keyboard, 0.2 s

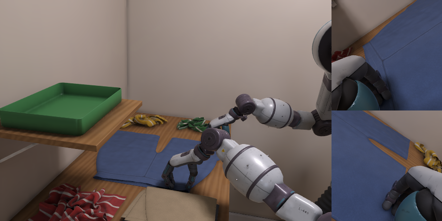R 287 648 1354, -2 100 1, -97 -2 24, 42, tips 22 27 153, 30 89 155, 6 89 155. L 82 647 972, -2 100 1, 97 2 -24, 42, tips 21 -27 153, 30 -89 155, 6 -89 155. Base. Camera 669, 1 33 94, 100 -4 0

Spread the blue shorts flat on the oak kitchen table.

R> a1 r1 x10 thumb 0 4 0 index 0 -5 1 middle 0 -5 0 L> a1 r1 w1 x10 thumb 0 -5 0 index 0 4 0 middle -1 6 1
